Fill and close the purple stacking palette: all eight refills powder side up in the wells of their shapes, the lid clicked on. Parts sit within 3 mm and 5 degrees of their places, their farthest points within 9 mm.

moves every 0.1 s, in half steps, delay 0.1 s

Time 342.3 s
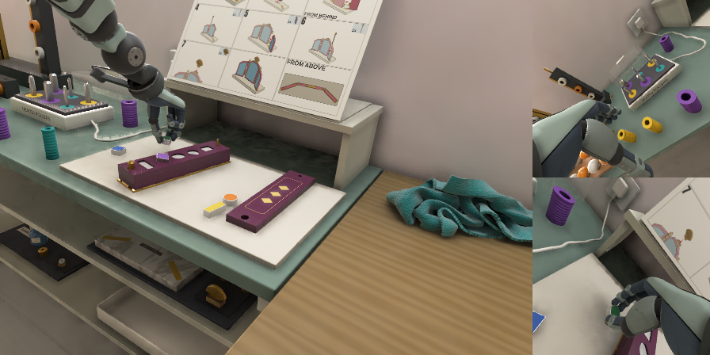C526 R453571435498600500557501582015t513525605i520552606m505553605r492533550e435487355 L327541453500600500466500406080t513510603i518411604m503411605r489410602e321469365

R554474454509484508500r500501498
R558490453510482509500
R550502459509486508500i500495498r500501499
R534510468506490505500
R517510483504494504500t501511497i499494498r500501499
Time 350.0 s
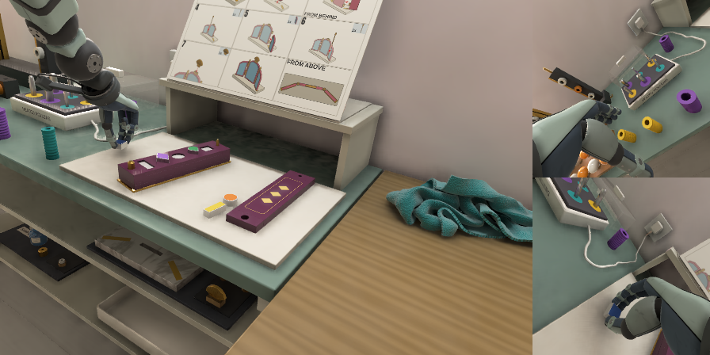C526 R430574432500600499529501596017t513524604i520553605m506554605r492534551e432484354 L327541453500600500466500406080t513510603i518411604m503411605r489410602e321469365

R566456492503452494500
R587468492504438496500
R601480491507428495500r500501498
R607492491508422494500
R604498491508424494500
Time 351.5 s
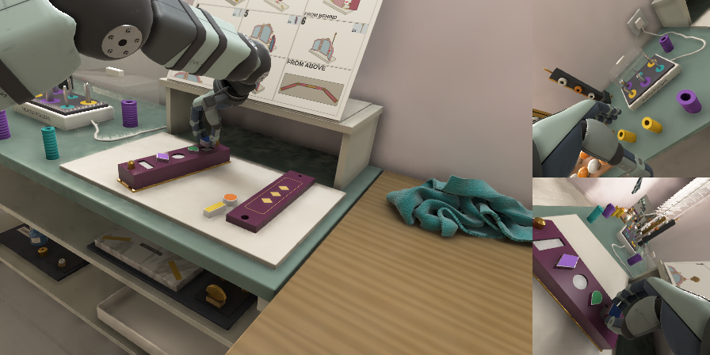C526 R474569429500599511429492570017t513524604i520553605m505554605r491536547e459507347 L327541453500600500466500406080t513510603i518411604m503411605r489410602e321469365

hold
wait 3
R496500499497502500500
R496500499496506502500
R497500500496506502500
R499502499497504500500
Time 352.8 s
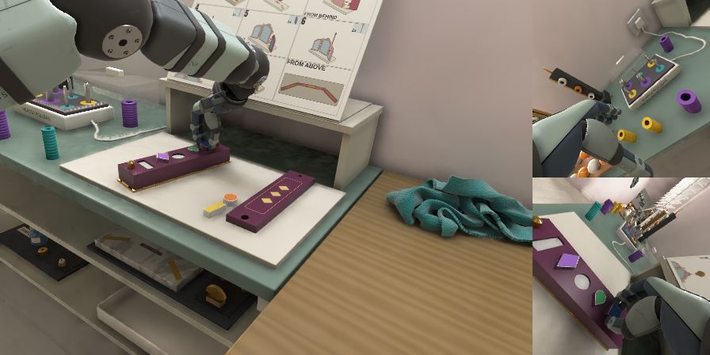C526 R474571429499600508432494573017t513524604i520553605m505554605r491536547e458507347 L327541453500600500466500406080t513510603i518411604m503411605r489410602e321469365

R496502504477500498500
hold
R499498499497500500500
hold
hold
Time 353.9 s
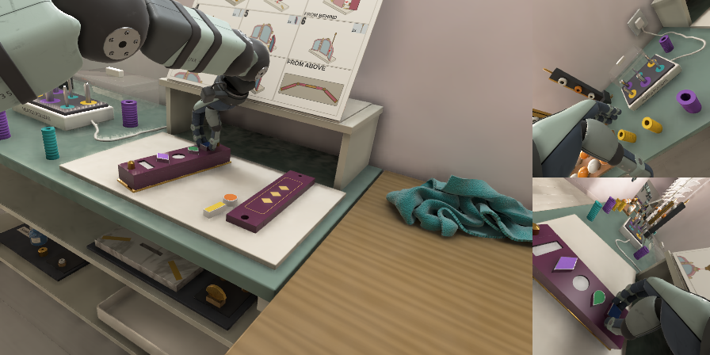C526 R474572429500600496431503573020t512522604i520554605m505555605r491536547e456509353 L327541453500600500466500406080t513510603i518411604m503411605r489410602e321469365

Ri500502500m500502500
Rt500497500i500505500m500505500
R496498499
R496490499i500505500m500503500
R498480496
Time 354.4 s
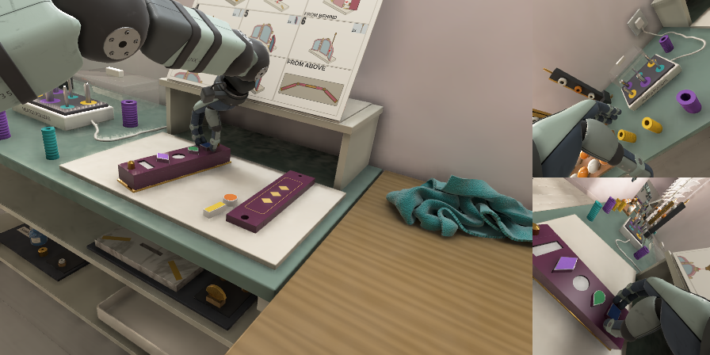C526 R474572429500600495431503573027t512519604i520558605m505559605r491536547e456509353 L327541453500600500466500406080t513510603i518411604m503411605r489410602e321469365

R502476489500504500500i500501500r500499503
R506478476500508500500t500499500i500501500m500501500r500499504
R516486452501516499500t500495500i500504500m500505500r500499504
R524494431501524499500r500499505
R532496410503530500500r500499504
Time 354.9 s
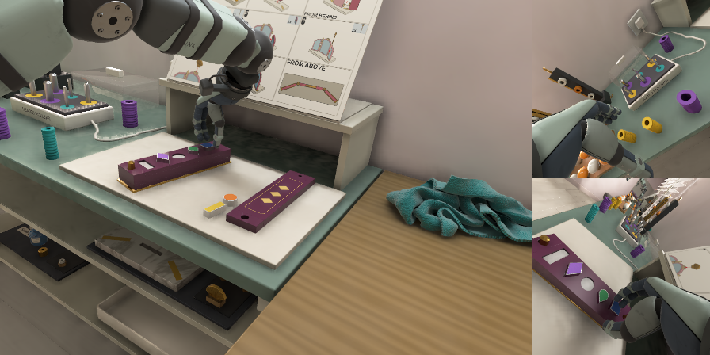C526 R477567421500600496439503579033t512517604i520562605m505562605r492535551e456503347 L327541453500600500466500406080t513510603i518411604m503411605r489410602e321469365

R538498400503534500500r500499503
R540504399501536499500i500501500r500500502
R536512406500534500500t501503500i500498500m500499500r500500501e506488412
R527524425500526500500t501502500i500499500m500500501
R518532447500518500500t501506500i500498500m500498500r500500499
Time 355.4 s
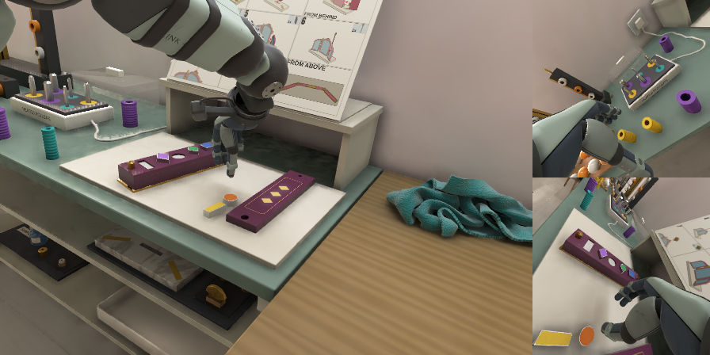C526 R487569395499600498467501594036t512515604i520563605m505564605r492534555e458495321 L327541453500600500466500406080t513510603i518411604m503411605r489410602e321469365

R510526468500510500500t500501500m500499500r500500501
R502514486r500500501
R500506494t500505499i500497499m500497499r500500499
Rt499500500i500499500m500499500r500500499
Rt500502500i500499500m500499500
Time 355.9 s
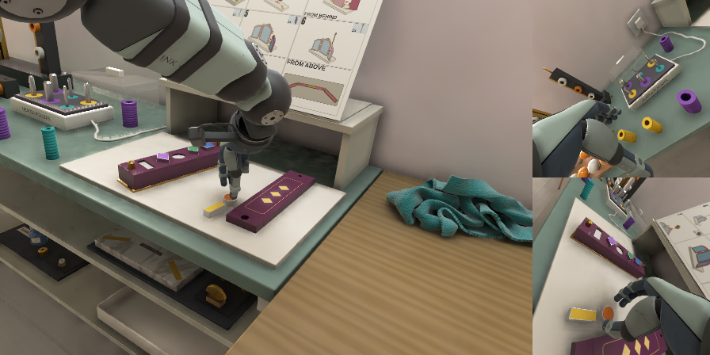C526 R489575389499600499473501596032t513518604i520562605m505563605r492534556e460496314 L327541453500600500466500406080t513510603i518411604m503411605r489410602e321469366

R497498500t500498501i500501501r500500501
Rt500498500
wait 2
R497504500500502497500
R497510500
R499516499500500500500
R499518499t500501500i500497499m500499500
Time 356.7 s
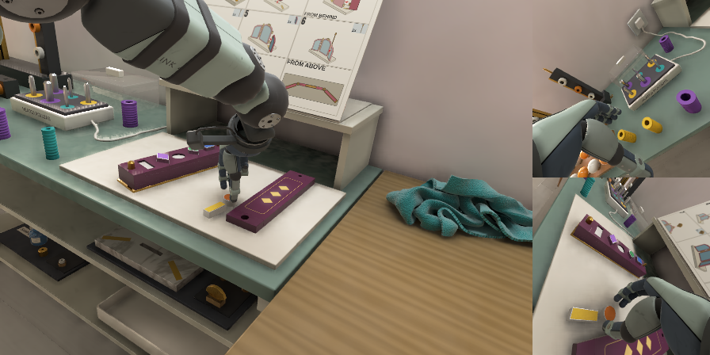C526 R489577389500600498473502596032t512517604i520562606m505562605r492534556e460496315 L327541453500600500466500406080t513510603i518411604m503411605r489410602e321469366

R499512499i500498499m500499500
R497504500t501506499i500496499m500498499r500500499
R497500500t500502500i500499500m500498500r500500499
Rt500503500m500499500
Rt500499501m500500501r500500501
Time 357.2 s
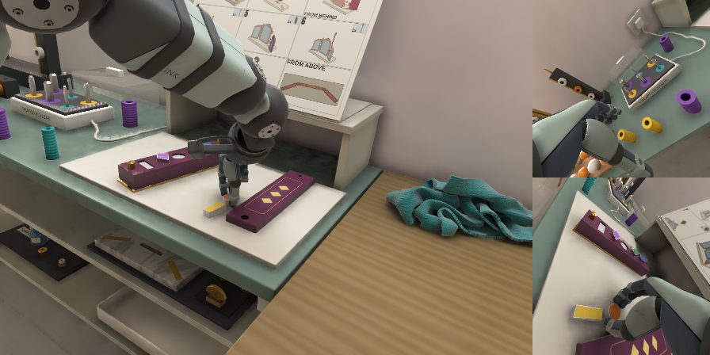C526 R489579390499600498473502596026t513521604i520558605m505560604r492534555e461498316 L327541453500600500466500406080t513510603i518411604m503411605r489410602e321469366

Rt500502501i500497501m500497501r500500501
Rt500504500m500496500
Rt500505500i500495500m500495500
Rt500505500i500493500m500495500
Rt500500499i500498500m500495500
Rt500504499i499498499m500499499
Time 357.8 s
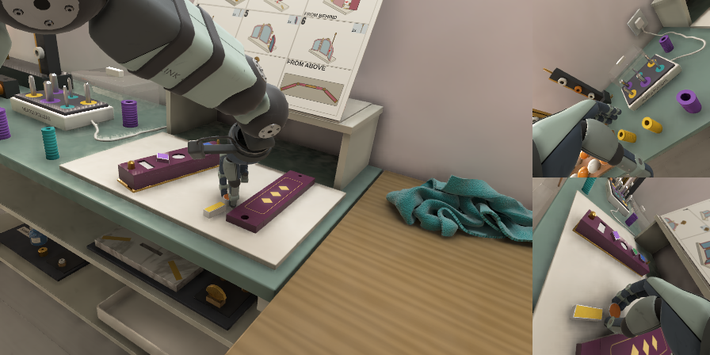C526 R489579390499600498473501596019t513523605i520555606m505555606r492534556e461498316 L327541453500600500466500406080t513510603i518411604m503411605r489410602e321469366

Rt501510497i499496498m500498498r500500498
Rt501515496i499494498m500497498
Rm500496498r500500497
Rm500495498
R497492497i499493498r500500498
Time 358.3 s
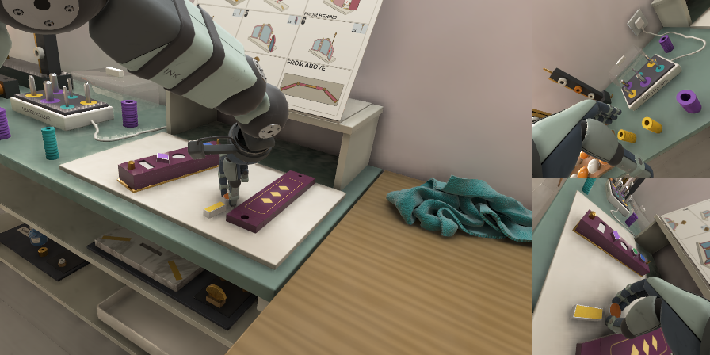C526 R489579390499600498473501596018t512524604i520555606m505555605r492534553e461498316 L327541453500600500466500406080t513510603i518411604m503411605r489410602e321469366

R496484499t502512497r500500498
R490470505501500499500r500500498
R481458515503500497500
R465452530503500494500r500500498
R450454544501500493500
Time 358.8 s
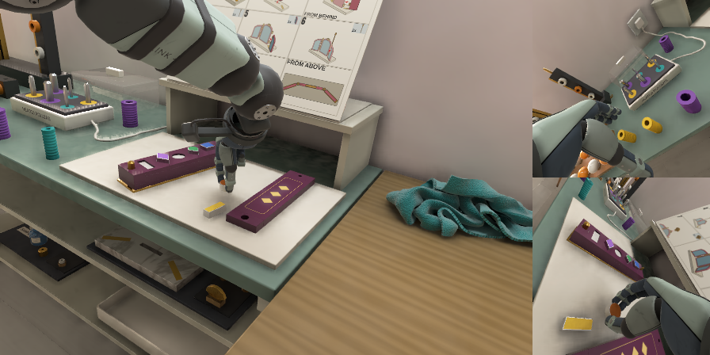C526 R487573392501600500473501596018t513524604i520555606m505555605r492534551e459495315 L327541453500600500466500406080t513510603i518411604m503411605r489410602e321469366

R437464556502500491500
R427480566504500490500r500501498
R426492568504500490500
R431502562505500491500
R443510549504500493500
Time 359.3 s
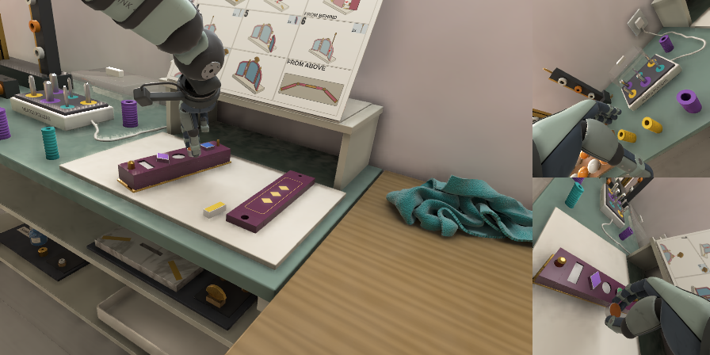C526 R469566409510599502473501596018t513524604i520555606m505555605r492535548e452487324 L327541453500600500466500406080t513510603i518411604m503411605r489410602e321469366

R459514533503500494500r500501499
R477510520e500506518
R491504508
R497502500
hold
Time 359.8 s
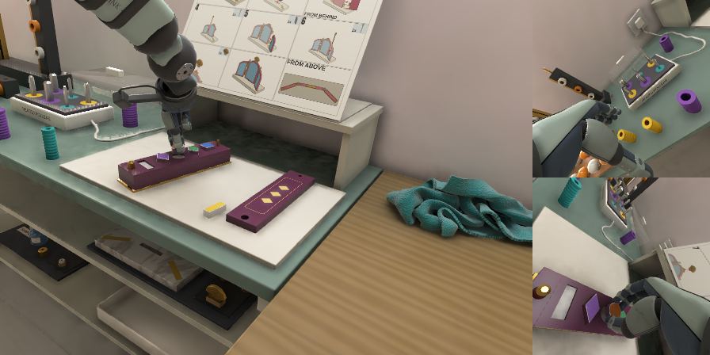C526 R462569417513599503473501596018t513524604i520555606m505555605r492536547e449487331 L327541453500600500466500406080t513510603i518411604m503411605r489410602e321469365

hold
R499498499501500499500
hold
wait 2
R499500499500500503500
R500502497500500506500
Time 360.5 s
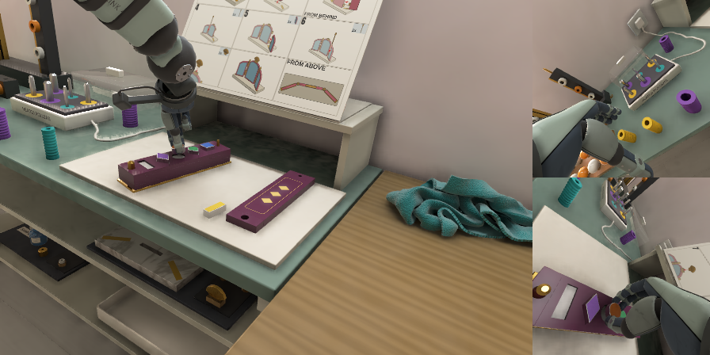C526 R462569417514599504473500596018t513524604i520555606m505555605r492536547e450487331 L327541453500600500466500406080t513510603i518411604m503411605r489410602e321469365

R501506496500500506500
R500508497
R497506497
R494502497
R497500497498500509500
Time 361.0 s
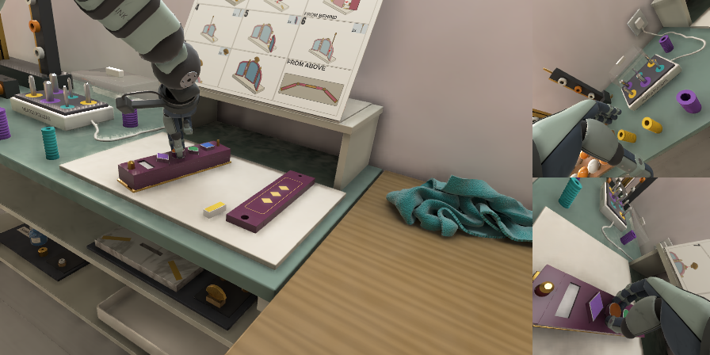C526 R462571416510599504473499596018t513524604i520555606m505555605r492536547e451488330 L327541453500600500466500406080t513510603i518411604m503411605r489410602e321469365

R503500500491500525500
R504500501491500525500
R501500499495498512500
R499498499
R497498500500500500500
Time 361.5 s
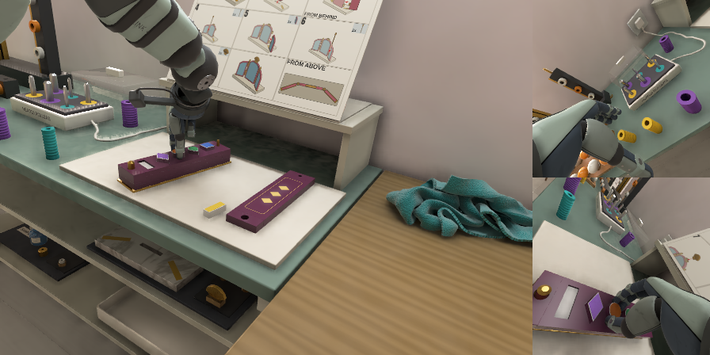C526 R462572416497600499473500596018t513525604i520555606m505555605r492536547e454492332 L327541453500600500466500406080t513510603i518411604m503411605r489410602e321469365

hold
Rt501506498i499496499m500498499
Rt500501500i500499500m500499500
Rt500499500i500501500m500501500
Ri500501500
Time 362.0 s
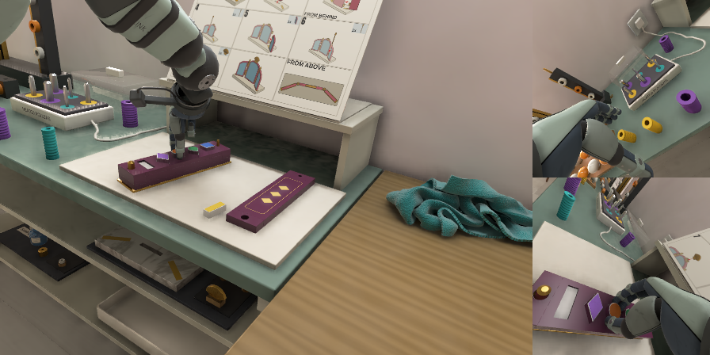C526 R462572416496600499473500596019t513523605i520555606m505555605r492536547e454492332 L327541453500600500466500406080t513510603i518411604m503411605r489410602e321469365

Rt500499500i500501500m500501500
Ri500501500m500501500
Rt500495500i500506500m500505500
Rt500493500i500505500m500506500r500499504
R497494497t500493500m500504500
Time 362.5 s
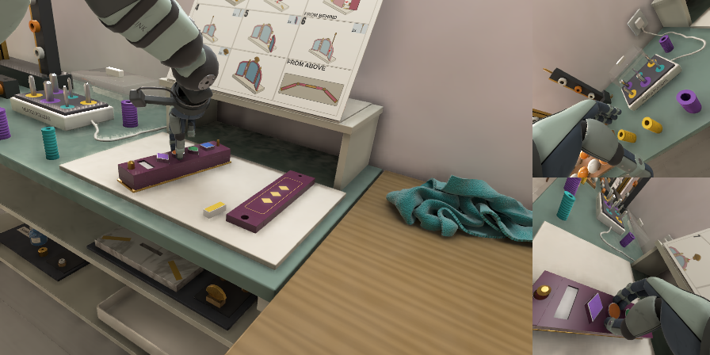C526 R462572416496600499473500596026t513521605i521560606m505559605r492536547e454492332 L327541453500600500466500406080t513510603i518411604m503411605r489410602e321469365

R497484497m500501500r500499504
R501478493500504500500t500499500r500499505
R508478485500512500500t500501500
R517484469500524500500t500499500i499503499m500503500r500499503
R527490449500540497500t500495500i499506499m500507500r500500502
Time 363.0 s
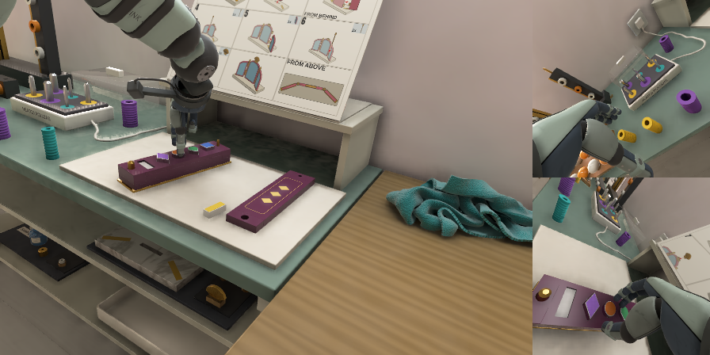C526 R464568414496600499479500598033t513516605i521562606m505561605r492534554e453490329 L327541453500600500466500406080t513510603i518411604m503411605r489410602e321469365

R532496440500546497500t500493500i500507500m500508500
R528498447500540497500i500505500
R526500456499534499500t500497500
R524502458499534499500e456460504
R526500453499536499500e429440528
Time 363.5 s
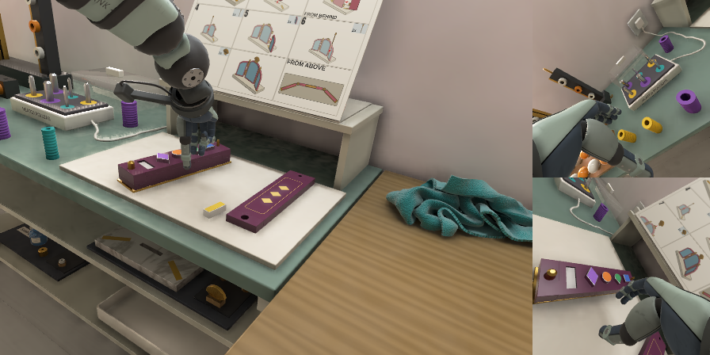C526 R472568400497600500517501599047t512509605i520569605m505570605r492534556e451486316 L327541453500600500466500406080t513510603i518411604m503411605r489410602e321469366

R533502439499548499500e427446534
R542510425499558499500e439462529
R539522433499552499500e460478536
R528532450499538499500e477492544
R515528474499522499500e489500539
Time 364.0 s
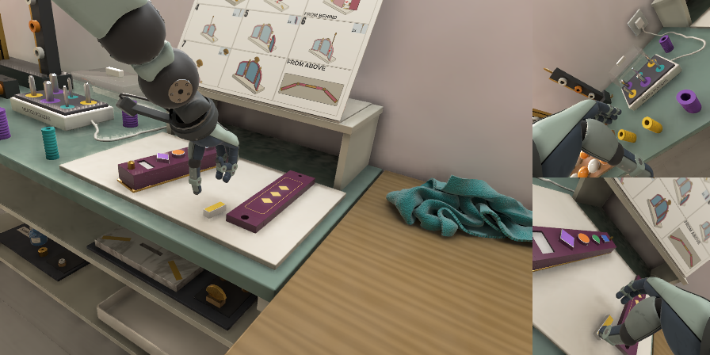C526 R482571383499600499559501581048t512509605i520569605m505570605r492534556e435474324 L327541453500600500466500406080t513510603i518411604m503411605r489410602e321469366

R505516488500510500500e496502526
R500506494e495502520
Re494500519
hold
Re494500516
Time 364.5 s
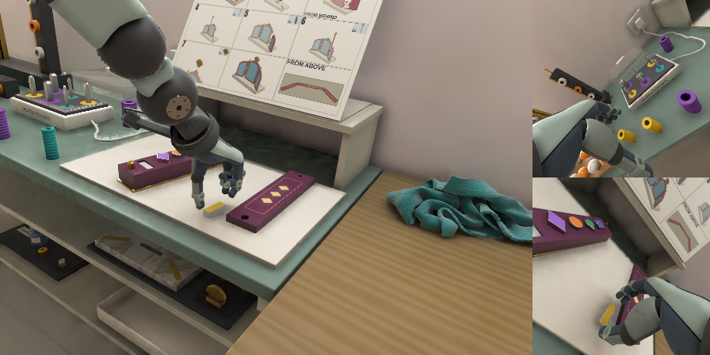C526 R484575380499600499565501576048t512509605i520569605m505570605r492534556e432474331 L327541453500600500466500406080t513510603i518411604m503411605r489410602e321469366

hold
Re492502517
R499500499
hold
hold
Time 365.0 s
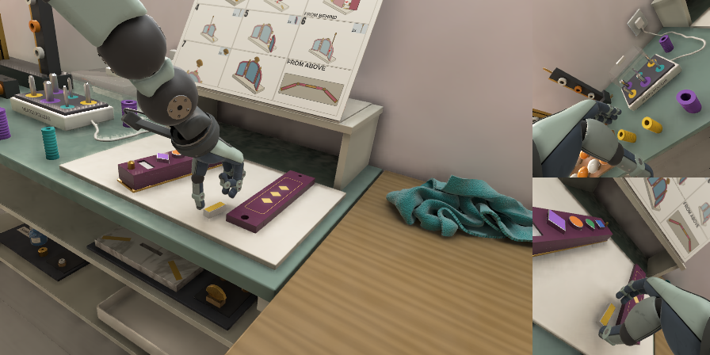C526 R484575381499600499565501576048t512509605i520569605m505570605r492534556e430474334 L327541453500600500466500406080t513510603i518411604m503411605r489410602e321469366

hold
R497502497
R497508497e498506520
R499516499e497508530
R497518500499502501500t500503500i500498500m500498500e503510527
R499512499t500502500i500499500m500499500
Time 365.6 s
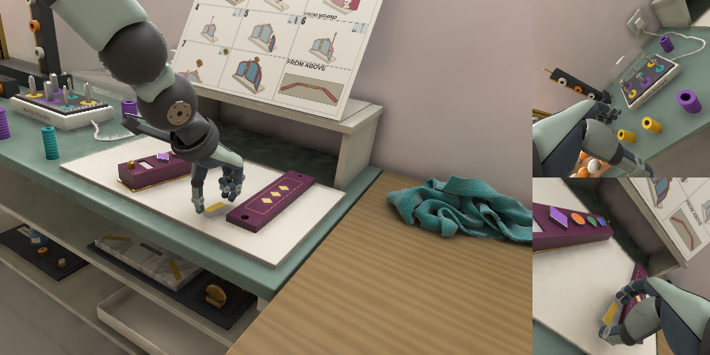C526 R484577380499600499565502576048t512509605i520569605m505570605r492534556e431475338 L327541453500600500466500406080t513510603i518411604m503411605r489410602e321469366

R499504499t500507500i500497500m500497500r500500499
R499500499t500501500i500499500m500499500r500499500
Rt500503500i500495500m500496500r500499500
Rt500504500i500495500m500493500r500500501
Ri500495500m500495500
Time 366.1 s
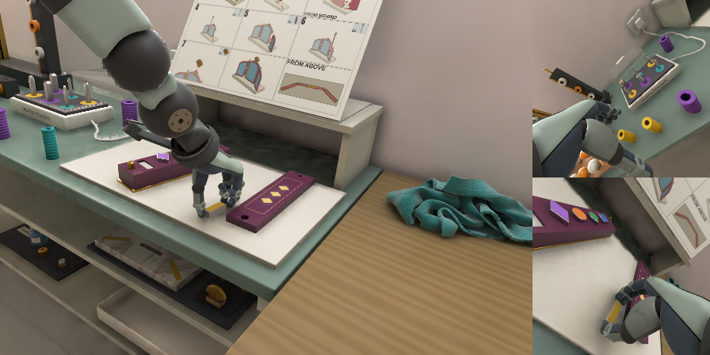C526 R484579380498600499566502575041t513513605i520566605m505567605r492533555e431476339 L327541453500600500466500406080t513510603i518411604m503411605r489410602e321469365

Rt500504500i500495500m500495500r500501500
Rt500503500i500499500m500499500
Rt501508499i500498500m500497499r500500498
Rt501513497i499496499m500496498r500500497
Ri499495499m500495498
Rt501513498i499493499m500493499r500500498
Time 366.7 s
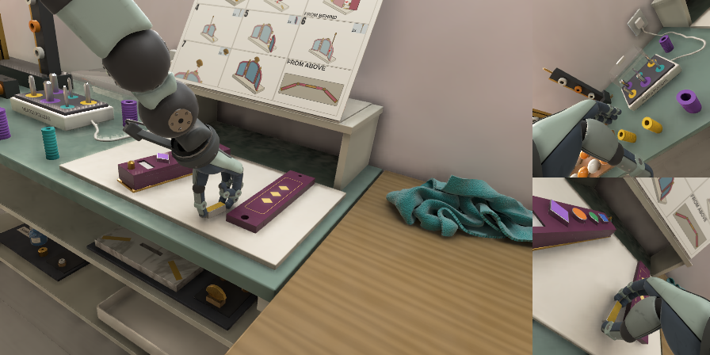C526 R484579380498600499566502575034t513516605i520563605m505563605r492534554e431476339 L327541453500600500466500406080t513510603i518411604m503411605r489410602e321469366

R499494499t500512498r500500498
R496490499r500500498
R493480502500508497500m500493498r500500498
R486472506500518497500
R473464516500532497500r500500498
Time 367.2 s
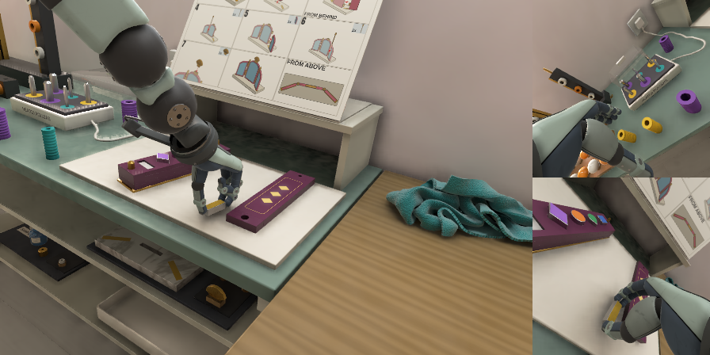C526 R483577381499600498567502574033t513516605i520562605m505562606r492534551e429475339 L327541453500600500466500406080t513510603i518411604m503411605r489410602e321469366

R462460525498548496500
R451462534496564496500
R443468537494574495500r500501498
R441478539494580495500e407526556
R443486540496582496500e461524540
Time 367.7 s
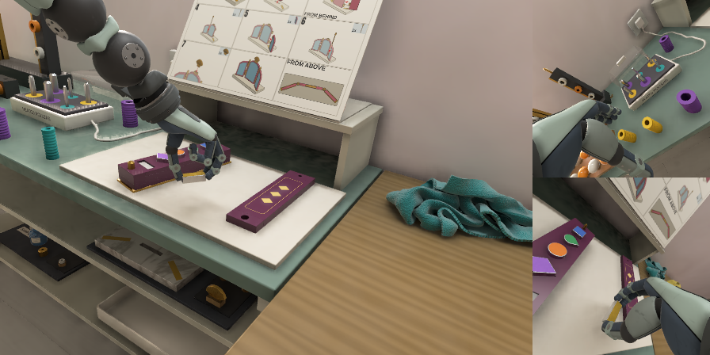C526 R473568388502600495595500532033t513516605i520562605m505562605r492534549e402474352 L327541453500600500466500406080t513510603i518411604m503411605r489410602e321469366

R446494540494582497500e504526541
R447502538493582499500r500501499e516538554
R447508536493578499500e507552565
R449510533493570502500e497560567
R460510524495556503500
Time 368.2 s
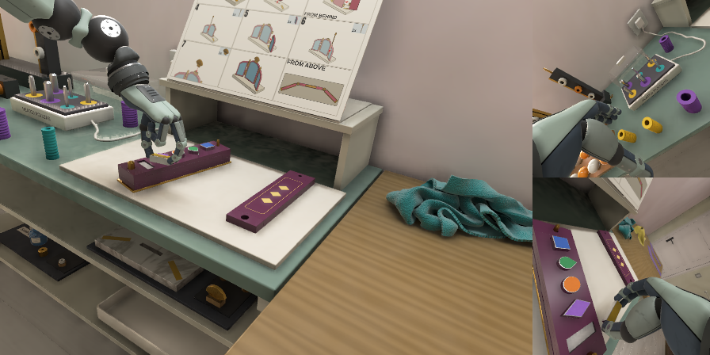C526 R458567400498599488590496457033t513516605i520562605m505562605r492536547e398483366 L327542453500600500466500406080t513510603i518411604m503411605r489410602e321469365

R473510516496540502500
R485508508497524500500
R493504502500510500500
hold
hold
